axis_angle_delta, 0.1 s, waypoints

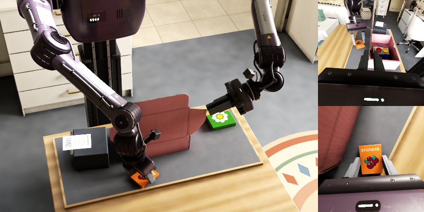R 577 16 931, -14 26 -96, 88 48 0, 54. L 500 257 1086, 1 -94 -34, -100 -1 1, 12. Base. Camera 1502 -222 2151, -69 21 -69, 28 96 2

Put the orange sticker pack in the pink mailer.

right position: 1.9 -0.6 6.0; rotation: -0.25 -0.60 0.76 0.7; gripper: 5.1
left position: 0.0 0.0 0.0; rotation: 0.49 0.53 0.69 0.7
base: 0.0 0.0 0.0
